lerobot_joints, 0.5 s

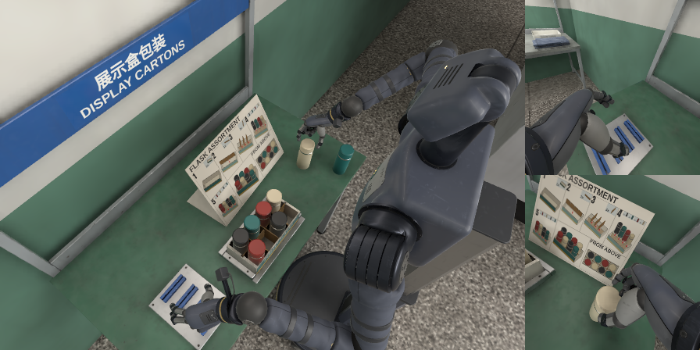R joints 13 81 -59 120 -163 24 -100, 382 -294 974, -2 31 -95, 100 5 0, 43, tips 15 7 125, 15 86 126, 6 43 74, -10 40 66, -21 39 60. L joints -22 13 28 129 14 -60 65, 416 420 1052, 58 -28 -77, -43 -90 0, 86, tips 15 3 124, 24 -97 126, 7 -97 125, -10 -40 66, -22 -39 60. Torso joints 896. Base. Camera 178 531 2024, 23 -48 -85, -87 -49 4
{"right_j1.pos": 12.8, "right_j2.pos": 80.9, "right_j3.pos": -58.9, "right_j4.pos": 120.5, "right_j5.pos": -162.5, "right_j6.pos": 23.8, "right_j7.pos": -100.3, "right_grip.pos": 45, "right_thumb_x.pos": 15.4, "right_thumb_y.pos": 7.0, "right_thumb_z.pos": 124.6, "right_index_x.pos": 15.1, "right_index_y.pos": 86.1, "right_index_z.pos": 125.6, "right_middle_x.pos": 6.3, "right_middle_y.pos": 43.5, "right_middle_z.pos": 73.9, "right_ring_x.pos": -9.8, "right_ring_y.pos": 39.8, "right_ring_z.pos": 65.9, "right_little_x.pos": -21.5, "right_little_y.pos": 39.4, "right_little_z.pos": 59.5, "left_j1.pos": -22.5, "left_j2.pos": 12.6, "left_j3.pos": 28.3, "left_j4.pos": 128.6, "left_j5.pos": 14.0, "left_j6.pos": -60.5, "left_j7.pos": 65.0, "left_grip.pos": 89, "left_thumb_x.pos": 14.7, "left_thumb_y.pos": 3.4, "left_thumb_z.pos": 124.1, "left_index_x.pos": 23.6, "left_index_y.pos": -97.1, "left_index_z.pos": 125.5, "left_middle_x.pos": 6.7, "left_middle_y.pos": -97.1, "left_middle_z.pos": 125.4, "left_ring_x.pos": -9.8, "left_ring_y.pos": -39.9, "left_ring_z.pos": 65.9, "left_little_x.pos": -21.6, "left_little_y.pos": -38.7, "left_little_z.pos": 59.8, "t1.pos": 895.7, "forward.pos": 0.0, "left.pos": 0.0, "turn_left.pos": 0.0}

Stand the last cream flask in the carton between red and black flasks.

{"right_j1.pos": 11.3, "right_j2.pos": 79.0, "right_j3.pos": -58.5, "right_j4.pos": 118.5, "right_j5.pos": -165.0, "right_j6.pos": 23.5, "right_j7.pos": -99.0, "right_grip.pos": 17, "right_thumb_x.pos": 18.0, "right_thumb_y.pos": 50.9, "right_thumb_z.pos": 113.7, "right_index_x.pos": 19.2, "right_index_y.pos": 43.3, "right_index_z.pos": 113.7, "right_middle_x.pos": 6.3, "right_middle_y.pos": 43.5, "right_middle_z.pos": 71.4, "right_ring_x.pos": -9.8, "right_ring_y.pos": 40.3, "right_ring_z.pos": 63.4, "right_little_x.pos": -21.5, "right_little_y.pos": 39.4, "right_little_z.pos": 57.5, "left_j1.pos": -22.5, "left_j2.pos": 12.6, "left_j3.pos": 28.3, "left_j4.pos": 128.6, "left_j5.pos": 14.0, "left_j6.pos": -60.5, "left_j7.pos": 65.0, "left_grip.pos": 89, "left_thumb_x.pos": 14.7, "left_thumb_y.pos": 3.1, "left_thumb_z.pos": 124.2, "left_index_x.pos": 23.7, "left_index_y.pos": -97.3, "left_index_z.pos": 125.5, "left_middle_x.pos": 6.7, "left_middle_y.pos": -97.3, "left_middle_z.pos": 125.4, "left_ring_x.pos": -9.9, "left_ring_y.pos": -39.9, "left_ring_z.pos": 65.8, "left_little_x.pos": -21.4, "left_little_y.pos": -39.1, "left_little_z.pos": 59.5, "t1.pos": 895.7, "forward.pos": 0.1, "left.pos": 0.0, "turn_left.pos": 0.0}
